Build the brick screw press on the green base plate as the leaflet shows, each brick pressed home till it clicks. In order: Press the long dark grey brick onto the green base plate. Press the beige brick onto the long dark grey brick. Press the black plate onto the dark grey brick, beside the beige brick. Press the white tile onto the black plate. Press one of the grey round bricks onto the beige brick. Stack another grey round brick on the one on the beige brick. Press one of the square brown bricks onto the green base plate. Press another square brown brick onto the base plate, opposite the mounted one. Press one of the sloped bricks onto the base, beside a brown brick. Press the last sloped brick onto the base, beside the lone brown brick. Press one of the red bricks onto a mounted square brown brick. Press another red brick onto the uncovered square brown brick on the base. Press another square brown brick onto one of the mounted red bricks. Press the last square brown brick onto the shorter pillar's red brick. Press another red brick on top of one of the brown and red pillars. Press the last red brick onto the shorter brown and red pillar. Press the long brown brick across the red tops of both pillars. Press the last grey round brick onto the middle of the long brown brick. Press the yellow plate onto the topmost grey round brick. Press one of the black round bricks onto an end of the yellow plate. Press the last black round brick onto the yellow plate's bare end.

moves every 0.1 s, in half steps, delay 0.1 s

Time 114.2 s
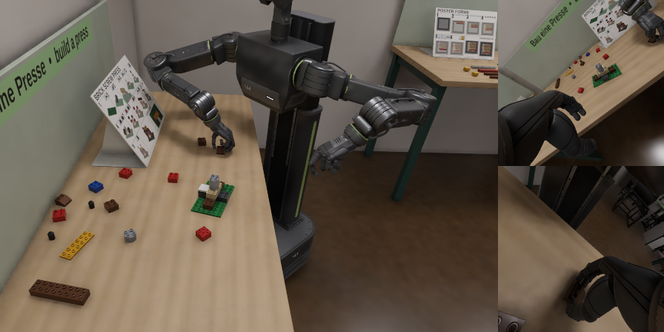C534 R484679544486599500599514502035t513515604i520563605m505562605r491533555l482533550e417622594 L560634447500600501599500515040t513487604i520434605m505435605r492466555l483468550e634605500

Rt500504500i500495500m500496500
Rt500499500i500498500m500501500
Rt501512498i499495499m500495499r500501499l501500499
Rt502526492i499489497m499489496r500500498l501500498
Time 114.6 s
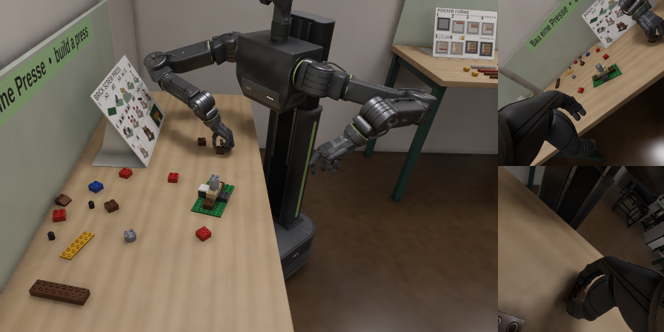C534 R484679544486599500599514502030t513516605i520559605m505559605r491533555l482533550e417622594 L560634447500600501599500515040t513487604i520434605m505435605r492466555l483468550e634605500

Rt504535486i498484495m499484493r500500497
R500496503t503533487i498483495m499484493l501500498
R500488503t503533487i498481494m499482493r500500498l501500498
R495476494500508500500r500500498l500500498
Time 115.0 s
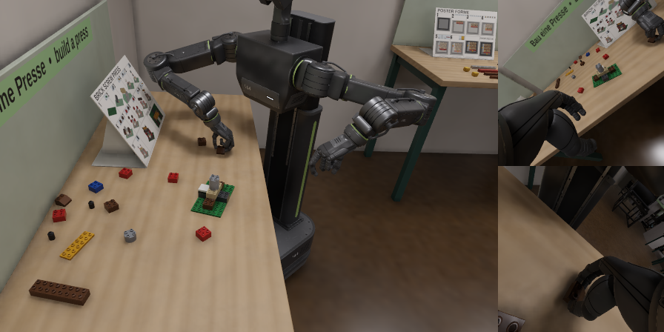C534 R484679544486599500599514502026t513520604i520559605m505558605r491534553l482533548e417622594 L560634447500600501599500515040t513487604i520434605m505435605r492466555l483468550e634605500

R488462476500520500500t504533486r500500498l500500498
R475454451498538499500
R457450424500556497500r500500498l500500498
R442450405500568497500
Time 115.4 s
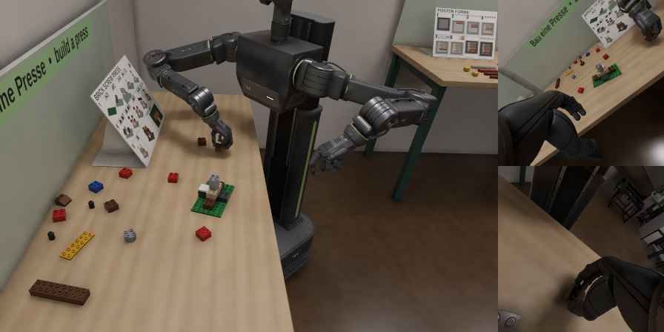C534 R483674540486599501599514493026t513519604i520558605m504558605r492533551l482533546e417620594 L560634447500600501599500515040t513487604i520434605m505435605r492466555l483468550e634605500

R433454393500574497500e495472484
R436458386497576498500r500501499l500501499
R440464381496578499500
R451468374496578499500
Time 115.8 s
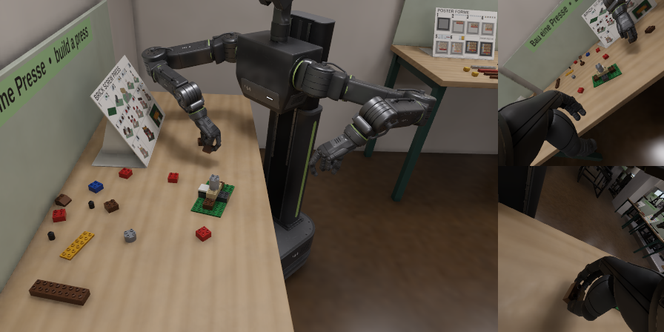C534 R473667524489599507589513455026t513520604i520558605m504558605r492533549l482533544e416616591 L559634447500600501599500515040t513487604i520434605m505435605r492466555l483468550e634606500

R462474372496578499500
R477480366496578499500t503534486r500501499l500501499
R493488364496578499500
R508498365496578499500e544496400
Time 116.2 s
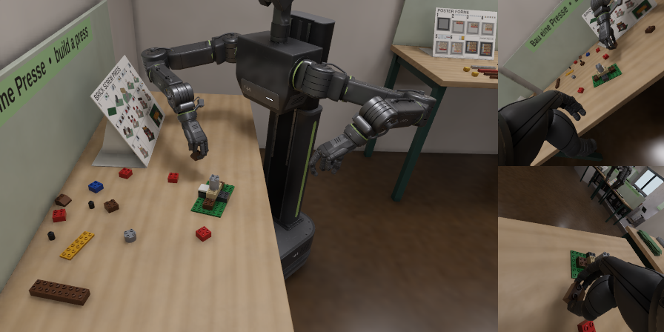C534 R466662503494599510561511422026t513520604i520558605m504558605r492534548l482534544e418614581 L559634447500600501599500515040t513487604i520434605m505435605r492466555l483468550e634606500

R519506366494578501500e556500394
R527520369494578501500r500501499e568506391
R533534374493578502500
R530546392493572502500
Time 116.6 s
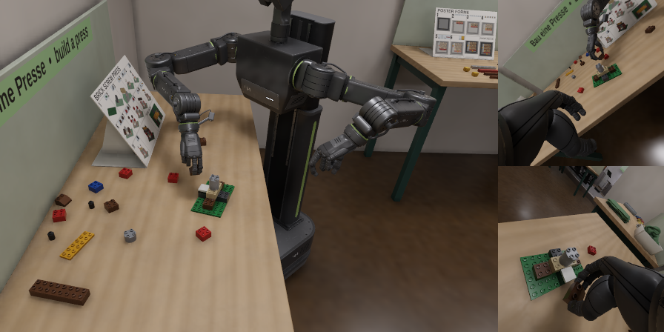C534 R468663480499599511522511403026t512520604i520558605m504558605r492535547l481535543e427613564 L560634447500600501599500515040t513487604i520434605m505435605r492466555l483468550e634606500

R523552417495562504500
R514550445495546504500
R507540468496532502500
R504528485496520502500
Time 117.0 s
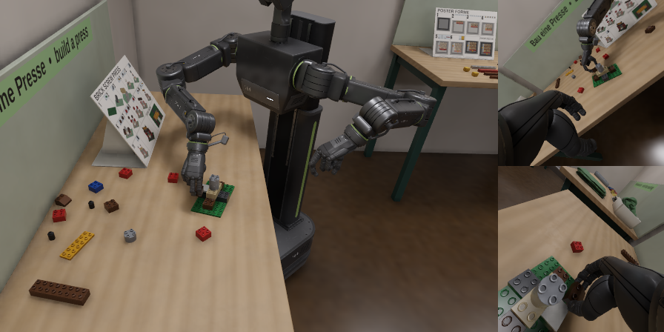C534 R472671465502600509485510402026t512520604i520558605m504558605r492536547l481535543e439618551 L560634447500600501599500515040t513487604i520434605m505435605r492466555l483468550e634606500

R502516494
hold
hold
R500500503
